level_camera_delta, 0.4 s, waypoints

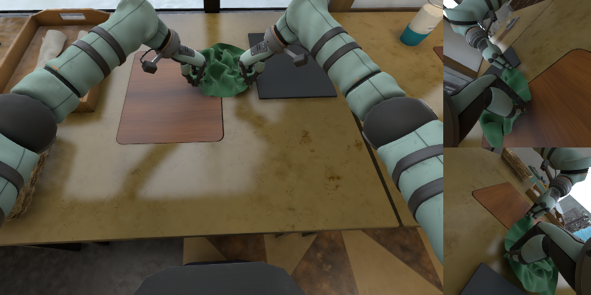R 79 440 453, 0 100 0, -100 0 2, 0, tips 12 31 105, 14 42 105, 5 38 53. L -62 439 444, 2 100 0, -98 2 -21, 0, tips 9 -30 104, 15 -38 104, 5 -38 53. Base. Head -3 46. Camera 483, 1 88 48, 100 -1 0

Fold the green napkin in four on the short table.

R498466494500501500500t502515494i503486494m500499501 L483466495501500501500t505485495i503513494m500500500 B500500500
